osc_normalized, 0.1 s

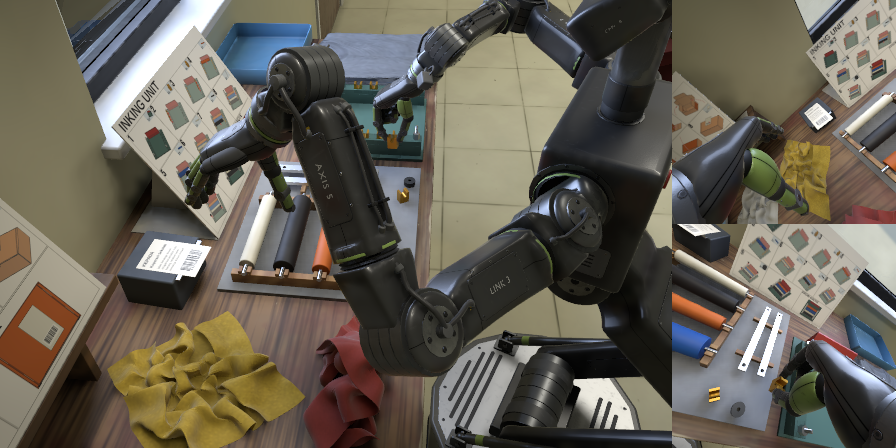R 439 -54 113, -8 6 -100, 97 23 -6, 5, tips 15 33 124, 15 62 125, 6 44 66, -10 41 58, -22 40 53. L 401 447 329, 1 0 -100, -97 -25 -1, 96, tips 15 12 123, 21 -106 124, 4 -106 125, -13 -107 122, -28 -104 102. Base. Camera -40 888 829, 41 -61 -67, -85 -52 -5

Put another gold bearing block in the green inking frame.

[0.075, -0.129, 0.000, 0.013, 0.010, 0.018, 1.00, 0.000, 0.000, 0.000, 0.000, 0.000, 0.000, 0.000, 0.000, 0.000, 0.000, 0.000, 0.000, 0.000, 0.000, 0.000, 0.000, 0.000, 0.000, 0.000, 0.000, 0.000, -1.00, 0.000, 0.000, 0.000, 0.000, 0.000, 0.000, 0.000, 0.000, 0.000, 0.000, 0.000, 0.000, 0.000, 0.000, 0.000, 0.000, 0.000, 0.000]
